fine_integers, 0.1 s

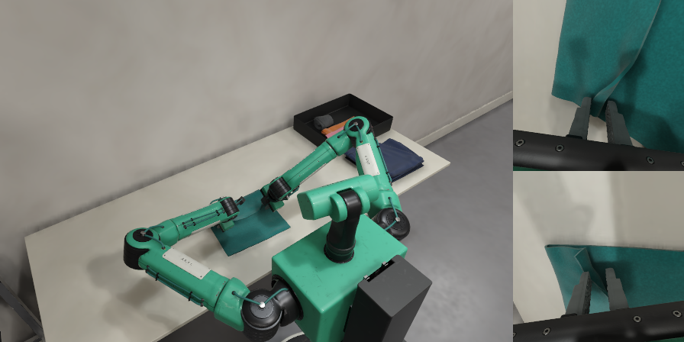R 592 -139 884, 50 -1 -86, -86 2 -50, 21. L 625 88 884, 52 0 -86, -86 1 -52, 21. Base. Camera -321 503 2039, 63 -42 -65, -57 -82 -3
59192,-13916,88366,-19070,19427,-5244,2056,62534,8755,88358,-19078,19219,-5365,2075,0,0,0

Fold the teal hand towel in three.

58200,-13921,88315,-19565,19770,-4565,2356,61625,8701,88308,-19497,19655,-4712,2375,-2,-1,-5
